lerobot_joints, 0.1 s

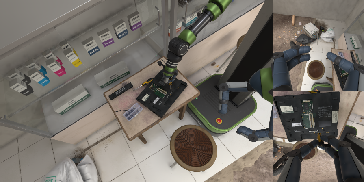R joints -6 -8 79 12 -35 159, 437 -171 815, -4 -3 -100, -95 -32 5, 0, tips 0 -8 145, 12 14 146, -12 5 146. L joints 10 -2 132 47 -87 79, 558 202 1234, 76 0 -64, 1 -100 1, 38, tips 0 28 129, 12 -27 130, -12 -27 130. Torso joints 822. Camera 734 207 1608, -10 -48 -87, -84 51 -18
{"right_j1.pos": -6.3, "right_j2.pos": -7.8, "right_j3.pos": 79.0, "right_j4.pos": 12.3, "right_j5.pos": -34.9, "right_j6.pos": 159.3, "right_grip.pos": 0, "right_thumb_x.pos": 0.0, "right_thumb_y.pos": -7.7, "right_thumb_z.pos": 144.5, "right_index_x.pos": 11.5, "right_index_y.pos": 13.6, "right_index_z.pos": 145.9, "right_middle_x.pos": -11.5, "right_middle_y.pos": 5.4, "right_middle_z.pos": 146.0, "left_j1.pos": 9.5, "left_j2.pos": -2.4, "left_j3.pos": 132.3, "left_j4.pos": 47.0, "left_j5.pos": -87.1, "left_j6.pos": 78.5, "left_grip.pos": 30, "left_thumb_x.pos": 0.0, "left_thumb_y.pos": 28.0, "left_thumb_z.pos": 129.5, "left_index_x.pos": 11.5, "left_index_y.pos": -26.6, "left_index_z.pos": 130.2, "left_middle_x.pos": -11.5, "left_middle_y.pos": -26.6, "left_middle_z.pos": 130.2, "t1.pos": 822.3}

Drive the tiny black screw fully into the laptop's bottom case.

{"right_j1.pos": -3.8, "right_j2.pos": -7.3, "right_j3.pos": 79.0, "right_j4.pos": 25.6, "right_j5.pos": -40.4, "right_j6.pos": 136.1, "right_grip.pos": 0, "right_thumb_x.pos": 0.0, "right_thumb_y.pos": -1.6, "right_thumb_z.pos": 142.4, "right_index_x.pos": 11.5, "right_index_y.pos": 4.5, "right_index_z.pos": 142.8, "right_middle_x.pos": -11.5, "right_middle_y.pos": 5.3, "right_middle_z.pos": 145.0, "left_j1.pos": 9.5, "left_j2.pos": -2.4, "left_j3.pos": 132.3, "left_j4.pos": 47.0, "left_j5.pos": -87.0, "left_j6.pos": 78.5, "left_grip.pos": 30, "left_thumb_x.pos": 0.0, "left_thumb_y.pos": 28.2, "left_thumb_z.pos": 129.6, "left_index_x.pos": 11.5, "left_index_y.pos": -26.7, "left_index_z.pos": 130.1, "left_middle_x.pos": -11.5, "left_middle_y.pos": -27.1, "left_middle_z.pos": 130.0, "t1.pos": 822.4}
